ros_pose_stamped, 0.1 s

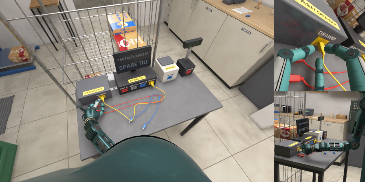R 455 344 57, 96 3 -29, 9 -98 20, 25, tips 0 -20 153, 18 10 153, -19 11 153. Base. Head 11 54. Camera 102 15 765, 57 11 -81, 19 -98 0
pose: {position: {x: 0.4553, y: 0.3443, z: 0.0567}, orientation: {x: 0.797, y: 0.095, z: 0.595, w: 0.053}}
gripper: {position: 0.0254}
thumb: {thumb_x: 0.0000, thumb_y: -0.0204, thumb_z: 0.1528}
index: {index_x: 0.0181, index_y: 0.0104, index_z: 0.1526}
middle: {middle_x: -0.0188, middle_y: 0.0109, middle_z: 0.1526}
base: {forward: 0.0000, left: 0.0000, turn_left: 0.000}
head: {pan: 0.194, tilt: 0.949}

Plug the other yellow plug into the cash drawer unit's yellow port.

pose: {position: {x: 0.4423, y: 0.3428, z: 0.0656}, orientation: {x: 0.797, y: 0.094, z: 0.595, w: 0.054}}
gripper: {position: 0.0253}
thumb: {thumb_x: 0.0000, thumb_y: -0.0203, thumb_z: 0.1528}
index: {index_x: 0.0183, index_y: 0.0107, index_z: 0.1527}
middle: {middle_x: -0.0176, middle_y: 0.0108, middle_z: 0.1524}
base: {forward: 0.0001, left: 0.0000, turn_left: 0.000}
head: {pan: 0.191, tilt: 0.949}
